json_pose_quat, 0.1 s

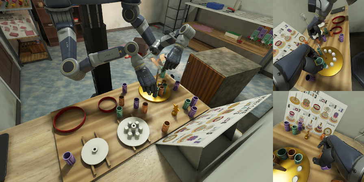R 558 76 127, 6 26 -97, 100 -9 4, 26, tips 15 19 124, 15 75 125, 6 44 74, -10 40 65, -21 39 59. L 464 234 158, -18 -18 -97, -61 79 -3, 12, tips 15 -27 124, 16 -64 125, 6 -44 66, -10 -41 58, -21 -40 53. Base. Camera 946 -282 607, -60 40 -69, 52 85 5
{"right": {"position": [0.558, 0.076, 0.127], "rotation": [0.074, -0.731, -0.670, -0.109], "gripper": 0.026, "thumb": [0.015, 0.019, 0.124], "index": [0.015, 0.075, 0.125], "middle": [0.006, 0.044, 0.074], "ring": [-0.010, 0.040, 0.065], "little": [-0.021, 0.039, 0.059]}, "left": {"position": [0.464, 0.234, 0.158], "rotation": [0.117, 0.316, -0.940, 0.056], "gripper": 0.012, "thumb": [0.015, -0.027, 0.124], "index": [0.016, -0.064, 0.125], "middle": [0.006, -0.044, 0.066], "ring": [-0.010, -0.041, 0.058], "little": [-0.021, -0.040, 0.053]}, "base": [0.000, 0.000, 0.000]}

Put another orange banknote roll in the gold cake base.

{"right": {"position": [0.575, 0.043, 0.124], "rotation": [0.066, -0.778, -0.614, -0.114], "gripper": 0.028, "thumb": [0.015, 0.017, 0.124], "index": [0.015, 0.076, 0.125], "ring": [-0.010, 0.040, 0.066], "little": [-0.021, 0.039, 0.058]}, "left": {"position": [0.465, 0.225, 0.164], "rotation": [0.120, 0.306, -0.942, 0.060], "gripper": 0.000, "thumb": [0.016, -0.041, 0.121], "index": [0.017, -0.051, 0.121], "middle": [0.006, -0.044, 0.063], "ring": [-0.010, -0.041, 0.057], "little": [-0.021, -0.041, 0.052]}}
